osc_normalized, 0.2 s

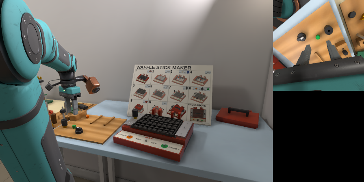R 366 111 87, 0 -1 -100, 50 87 -1, 46. Camera -349 -310 368, 96 14 -24, 14 -99 -2

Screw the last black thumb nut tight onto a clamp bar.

[-0.007, 0.128, -0.070, 0.003, -0.006, 0.114, 0.16]
